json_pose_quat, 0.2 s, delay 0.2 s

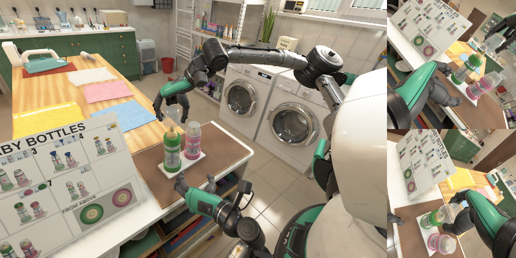R 522 -100 1103, 1 1 -100, 88 48 1, 51, tips 15 13 124, 24 80 125, 6 78 125, -10 43 56, -22 42 51. L 389 -64 960, 62 -71 -34, -75 -66 0, 70, tips 15 -5 125, 24 -90 126, 6 -90 126, -10 -41 66, -22 -39 60. Base. Camera 198 234 1420, 46 -64 -61, -78 -62 6
{"right": {"position": [0.522, -0.100, 1.103], "rotation": [0.002, 0.512, 0.859, 0.004], "gripper": 0.051, "thumb": [0.015, 0.013, 0.124], "index": [0.024, 0.080, 0.125], "middle": [0.006, 0.078, 0.125], "ring": [-0.010, 0.043, 0.056], "little": [-0.022, 0.042, 0.051]}, "left": {"position": [0.389, -0.064, 0.960], "rotation": [0.237, 0.744, -0.338, 0.525], "gripper": 0.070, "thumb": [0.015, -0.005, 0.125], "index": [0.024, -0.090, 0.126], "middle": [0.006, -0.090, 0.126], "ring": [-0.010, -0.041, 0.066], "little": [-0.022, -0.039, 0.060]}, "base": [0.000, 0.000, 0.000]}

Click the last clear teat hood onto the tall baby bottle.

{"right": {"position": [0.523, -0.100, 1.100], "rotation": [0.003, 0.513, 0.859, 0.008], "gripper": 0.036, "thumb": [0.017, 0.038, 0.119], "index": [0.023, 0.067, 0.124], "middle": [0.006, 0.067, 0.122], "ring": [-0.011, 0.043, 0.056], "little": [-0.021, 0.042, 0.051]}, "left": {"position": [0.389, -0.065, 0.960], "rotation": [0.236, 0.744, -0.338, 0.525], "thumb": [0.015, -0.004, 0.125], "middle": [0.006, -0.089, 0.126], "little": [-0.021, -0.039, 0.060]}}
